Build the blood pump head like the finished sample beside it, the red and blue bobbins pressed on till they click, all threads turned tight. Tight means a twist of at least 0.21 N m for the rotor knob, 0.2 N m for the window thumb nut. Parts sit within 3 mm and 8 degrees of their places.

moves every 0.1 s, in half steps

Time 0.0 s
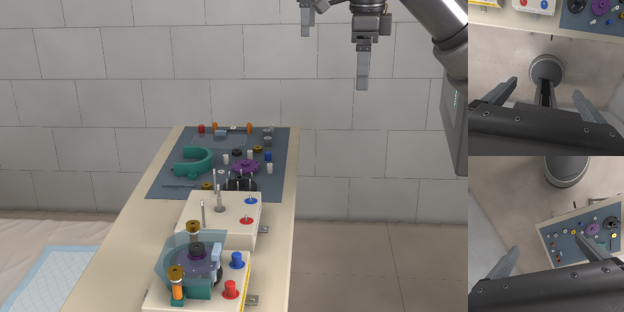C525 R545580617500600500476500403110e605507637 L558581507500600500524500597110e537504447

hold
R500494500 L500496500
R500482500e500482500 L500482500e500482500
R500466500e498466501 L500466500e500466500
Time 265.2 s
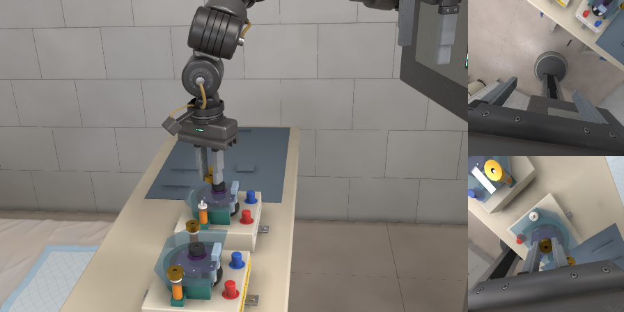C525 R482625493500600500414500551023e509532543 L570557463500600500483500599110e576477397

R484500444498476501500
R488500466498486501500
R494498487498492501500
R499498496500498500500
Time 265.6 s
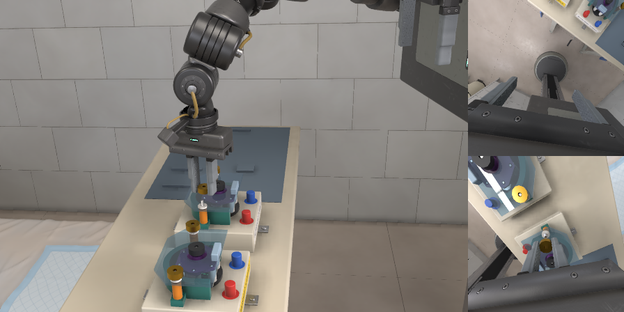C525 R479625484499600500408499540023e512534533 L570557463500600500483500599110e576477397

hold
hold
R497508492500498500500
R493512488
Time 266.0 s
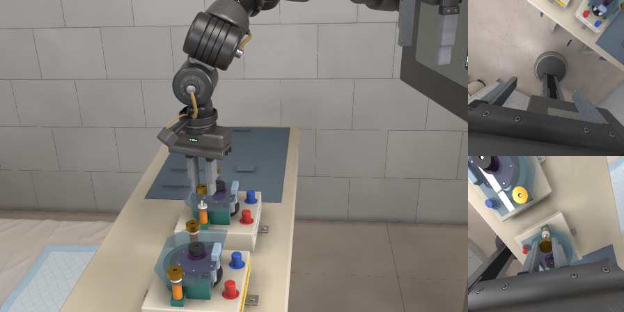C525 R479626484500600500408500539023e512534532 L570557463500600500483500599110e576477397

R494512492
R498508497
R500508500
R500506500
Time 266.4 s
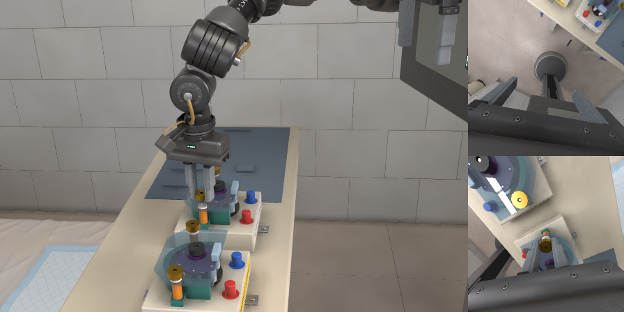C525 R478628482500600500408500539023e513536530 L570557463500600500483500599110e576477397

R500506500
R500504500
hold
hold
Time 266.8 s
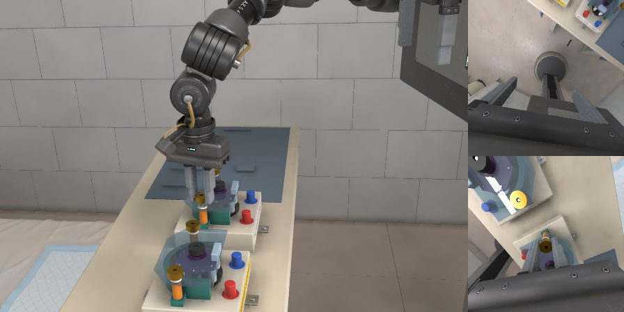C525 R478629482500600500408500539023e513537530 L570557463500600500483500599110e576477397

R501506502
R501512502500508500500
R500510500500544500500
R500504500500584500500
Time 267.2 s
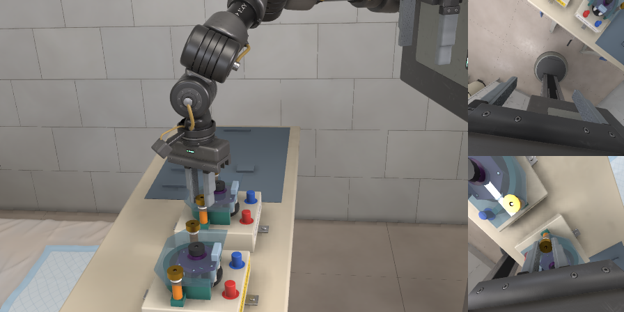C525 R478630482500600500418500557023e513539530 L570557463500600500483500599110e576477397

R500504500500604500500
R500504500500608500500
R500504500500610500500e497512502
R500504500500608500500
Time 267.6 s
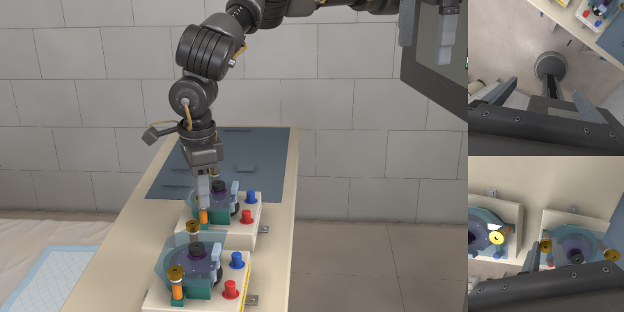C525 R478630482500600500482500598023e512543530 L570557463500600500483500599110e576477397

R500504500500610500500e497504500
R500502500500610500500e497500500
R500502500500608500500e497498500
R500502500500610500500e502504499
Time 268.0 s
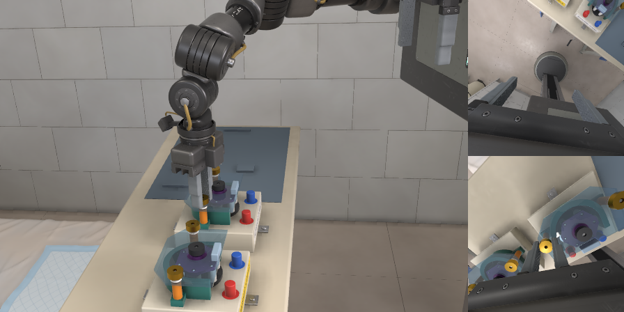C525 R478630482500600500558500582023e512543530 L570557463500600500483500599110e576477397

R500502500500610500500e500502500
R500502500498608501500e498500504
R500502500498608501500e500500500 Le500498500
R500502500500608500500e502504499
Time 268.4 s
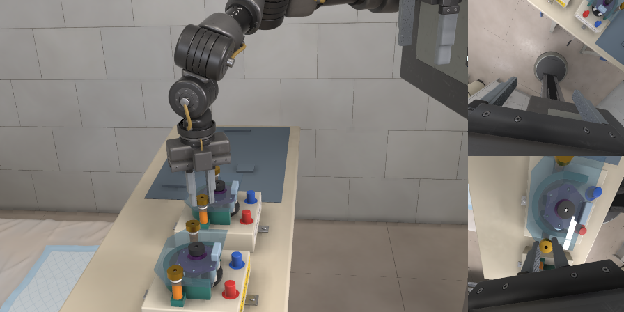C525 R478630482500600500599500516023e512543530 L570557463500600500483500599110e576476398

R500502500500610500500e500504500
R500502500498608501500e498500504
R500502500498608501500e500498500 Le497498500
R500502500500608500500e503500498
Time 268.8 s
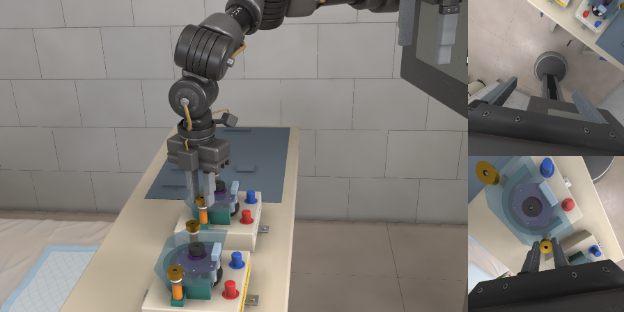C525 R478630482500600500581500442023e512543530 L570557463500600500483500599110e576476398

R499502498500608500500e497504500
R499502498500610500500
R499502498500610500500e500508497
R500502500498600501510
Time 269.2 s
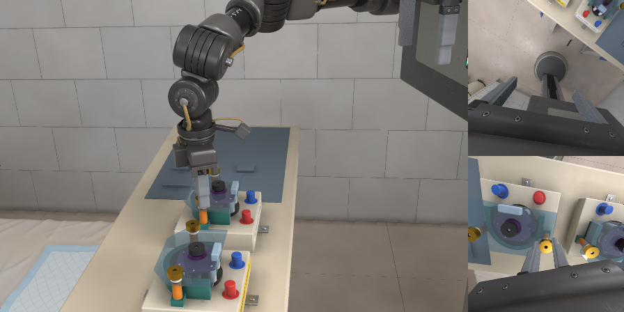C525 R478630482500600500516500401023e512545530 L570557463500600500483500599110e576477397

R500502500501564502508
R500502500500526500500
hold
hold
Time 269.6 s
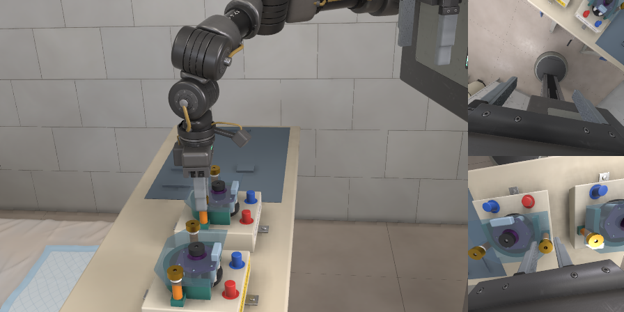C525 R478631482500600500496500400031e512546531 L570557463500600500483500599110e576477397

hold
hold
hold
hold
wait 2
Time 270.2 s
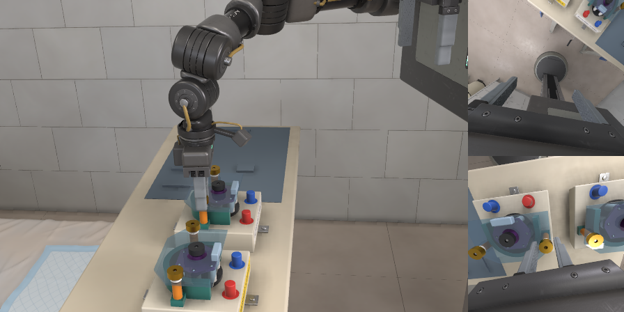C525 R478631482500600500496500400031e512546531 L570557463500600500483500599110e576477397

R500500500500454500500
R500500500500408500500
R500500500500388500500e503472498
R500500500500386500500
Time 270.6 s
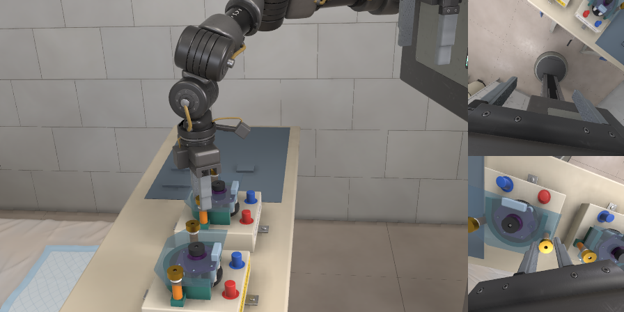C525 R478631482500600500547500412031e512543530 L570557463500600500483500599110e576477397

R500498500501384502500
R500498500501384502500
R500500500502384499500
R500500500502384499500e502490499
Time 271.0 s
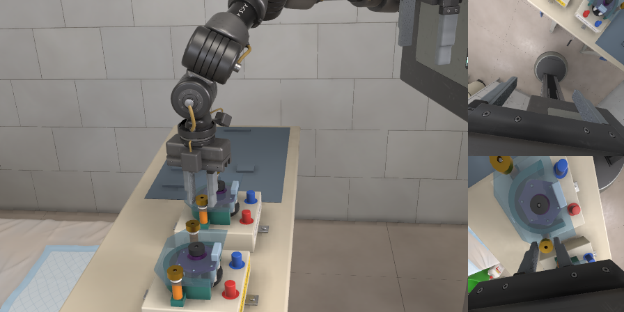C525 R478631482499600500594501466031e513538529 L570557463500600500483500599110e576477397

R500500500500386500500e498500504
R500500500500388500500e498500504
R501500502500386500500e500500500
R501500502500386500500e500500500
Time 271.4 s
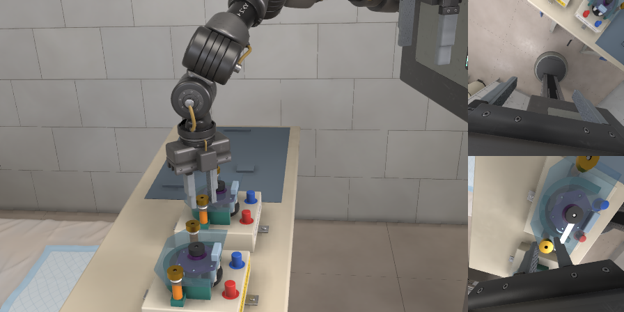C525 R478631482499600500583500555031e513537530 L570557463500600500483500599110e576477397

R500500500500384500500e500500500
R500500500500386500500e500502500
R500500500500384500500e500502500
R500500500500386500500e500500500
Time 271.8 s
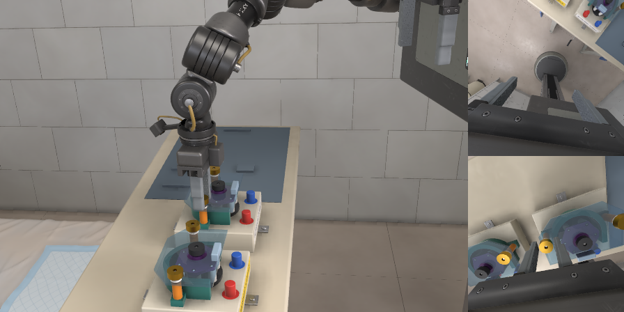C525 R478631482500600500524500597031e513538530 L570557463500600500483500599110e576477397

R500500500500386500500e502502496
R500498500501384502500e500498500
R500500500501386502500e500500500
R500500500500386500500e500502500
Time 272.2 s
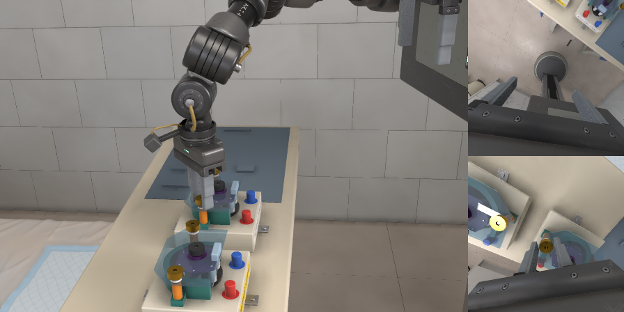C525 R478631482499600500436499577031e513537529 L570557463500600500483500599110e576477397

R501500502502386499500e500500500
R501500502502386499500e500498500
R500500500500386500500e502494499
R500500500500384500500e500500500
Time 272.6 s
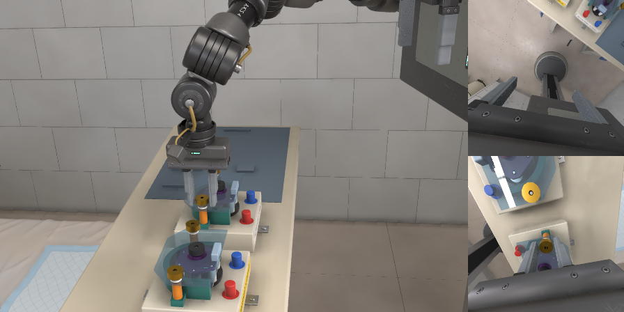C525 R478631482499600500400499504031e513537529 L570557463500600500483500599110e576477397

R500498500500384500500e500502500
R500498500500386500500e500502500
R500500500500386500500
R500500500500392500500
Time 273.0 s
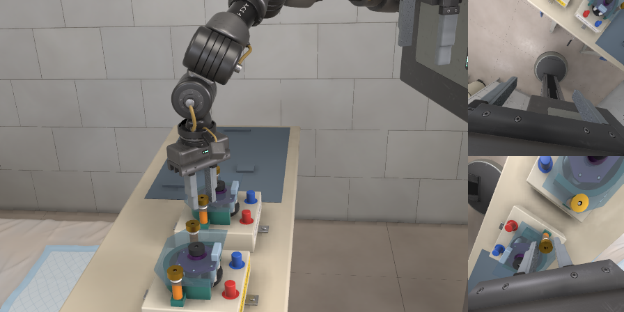C525 R478631482499600500430499429031e513536529 L570557463500600500483500599110e576477397

R500498500502432499500
R501500502502474499500
R500500500500496500500
R500500500500500500469
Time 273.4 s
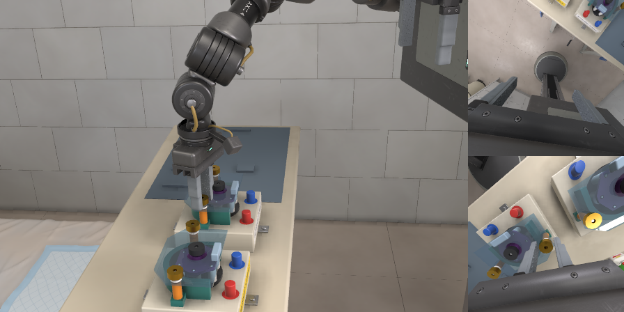C525 R478631482500600500455500411031e514534528 L570557463500600500483500599110e576477397

hold
hold
hold
hold
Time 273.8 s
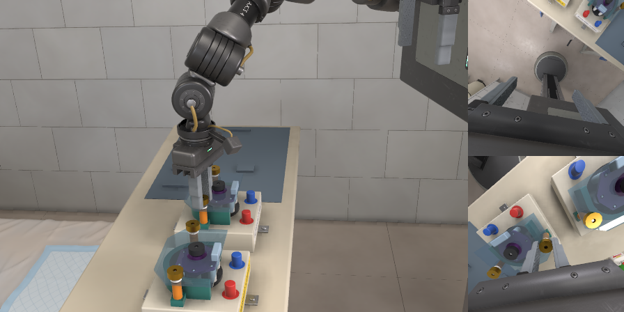C525 R478631482500600501455500411024e514535528 L570557463500600500483500599110e576477397

hold
R500500500498548501500
R500500500498594501500
R500500500498614501500
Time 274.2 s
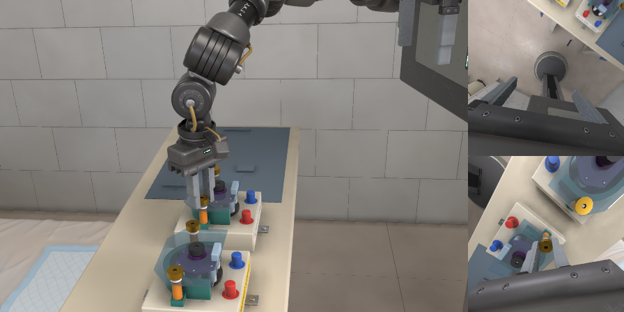C525 R478631482499600500422500438024e513537529 L570557463500600500483500599110e576477397

R500500500498614501500
R500500500498614501500
R500500500500616500500
R500500500500616500500
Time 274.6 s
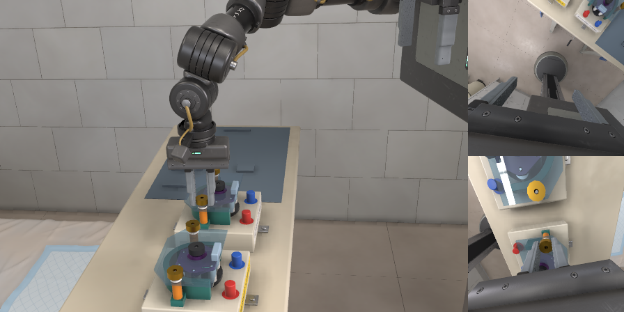C525 R478631482500600501401500516023e512542530 L570557463500600500483500599110e576477397

R500500500498614501500e498512504
R500500500498614501500e498498504
R500498500498616501500e500496503
R500498500498616501500e500500500 Le500500500
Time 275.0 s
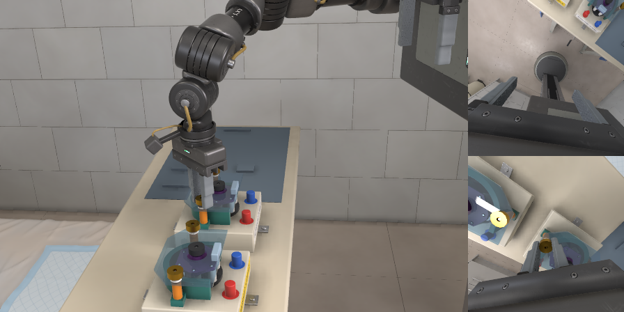C525 R478631482500600500446500584023e512543530 L570557463500600500483500598110e576477397

R500498500498614501500e500500503
R500498500498614501500e500500500 Le504506499
R500498500500616500500e502494499
R500498500498614501500
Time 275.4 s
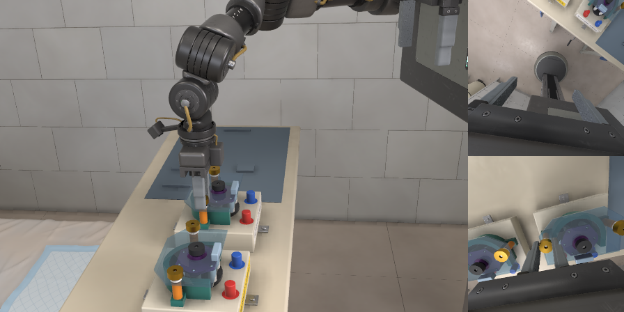C525 R478631482500600500526500596023e512543530 L570557463500600500483500599110e576477397

R500498500498614501500e499500506
R500498500500614500500e500496497
R500498500500616500500e502494496
R500498500498616501500e500498503
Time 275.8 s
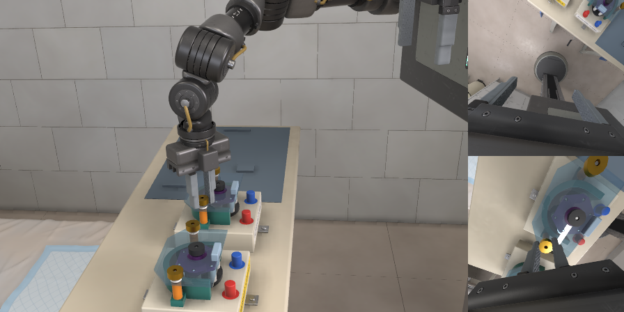C525 R478631482500600500589500545023e512544530 L570557463500600500483500599110e576477397

R500498500500616500500e498500501 Le500500500
R500498500500614500500e497500500
R500498500500614503500e500502503
R500498500500616500500e500496500
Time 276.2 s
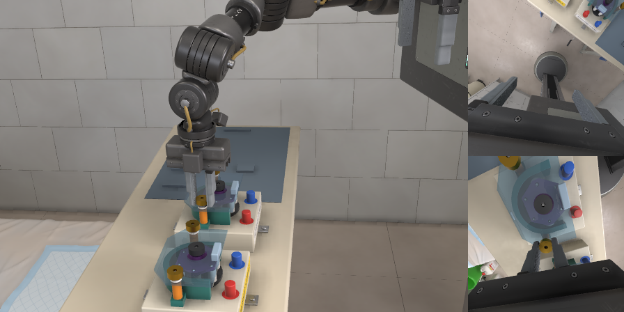C525 R478631482500600500593500464023e512544530 L570557463500600500483500599110e576477397

R500498500498616501500e500496503
R500498500498614501500e498500501 Le500498500
R500498500500616500500e497502500
R500498500500616500500
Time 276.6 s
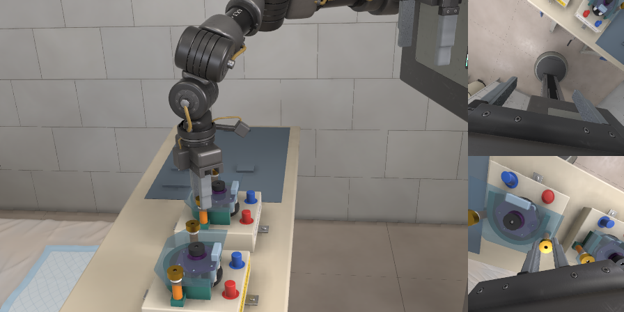C525 R478631482500600500536500407023e512544530 L570557463500600500483500599110e576477397

R500498500500608500510
R500498500500568500508
hold
R503500500500504500500
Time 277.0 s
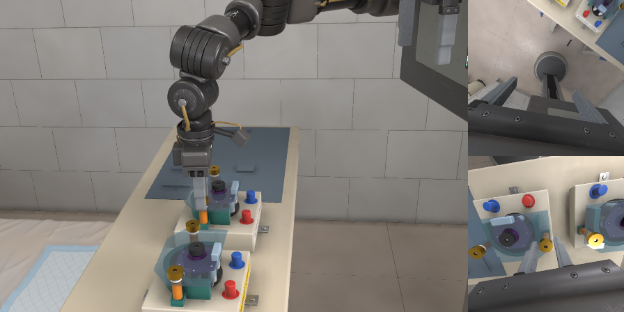C525 R478631482500600500496500400031e512547530 L570557463500600500483500599110e576477397

hold
hold
hold
R500500500500452500500
R500500500500406500500e498476501
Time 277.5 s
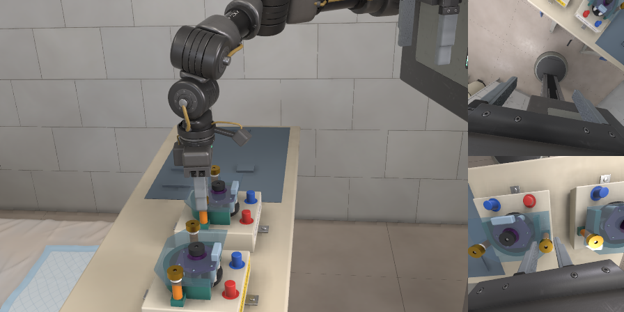C525 R478631482500600500508500400031e512546530 L570557463500600500483500599110e576477397

R500500500500386500500
R500498500500386500500
R502498499500386500500
R500500500500386500500e505468496
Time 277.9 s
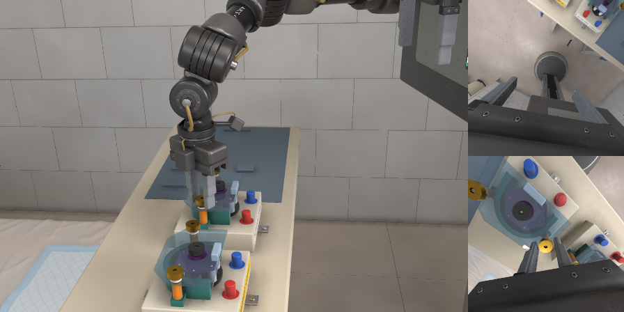C525 R478631482500600500579500439031e512541530 L570557463500600500483500599110e576477397

R500500500500386500500e507474492
R501500502500384500500e502492499
R501500502500384500500
R498500501500386500500e500500500
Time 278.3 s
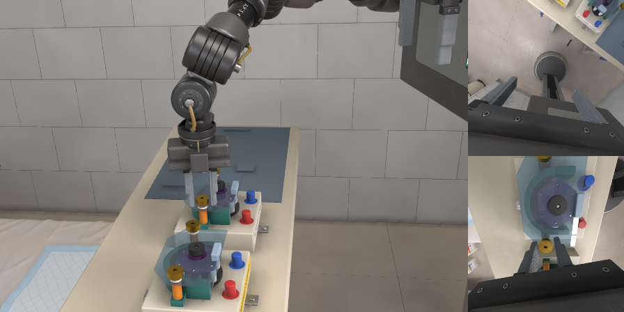C525 R478631482500600500600500507031e513537530 L570557463500600500483500599110e576477397

R500498500500386500500e500502500
R500500500500388500500e500502500
R500500500501384502500e500500500
R500500500501384502500e500500500
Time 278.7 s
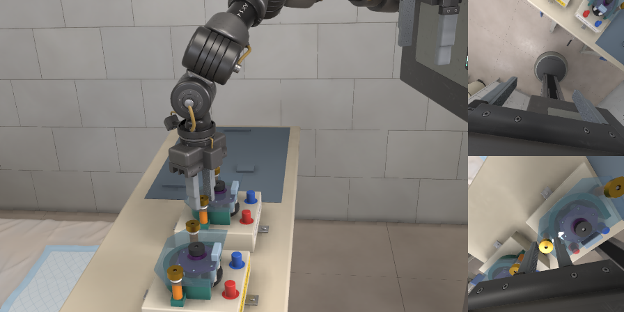C525 R478631482500600500553500585031e513537529 L570557463500600500483500599110e576477397

R500500500500386500500e500500500
R500500500502384499500e500498500
R500500500500386500500e500500500
R500498500500386500500e500500500
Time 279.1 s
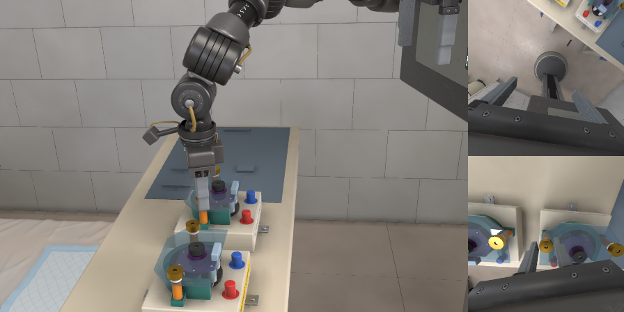C525 R478631482500600500473500596031e513537529 L570557463500600500483500599110e576477397

R500498500500384500500e500500500
R500500500500386500500e500500500
R500500500500386500500e500500500
R501500502500384500500e500500500
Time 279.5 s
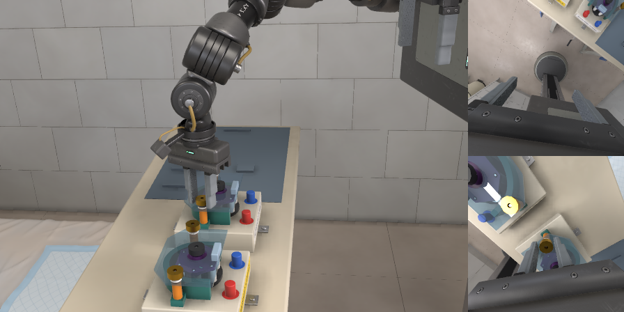C525 R478631482500600500410500545031e513537529 L570557463500600500483500599110e576477397

R501500502500384500500e500502500
R500500500500384500500e500500500
R500500500500386500500e500502500
R500498500500386500500
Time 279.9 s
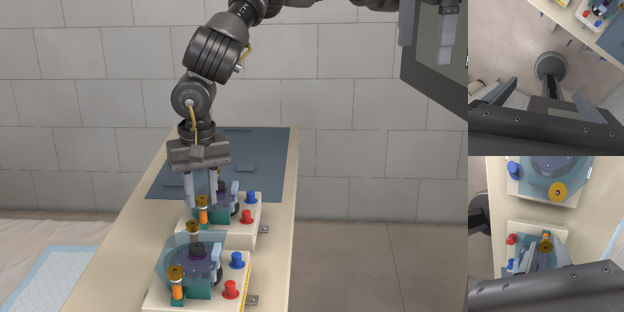C525 R478631482500600500407500463031e513537529 L570557463500600500483500599110e576477397

R500500500500386500500
R500498500500392500500
R501500502502432499500
R500498500500474500500
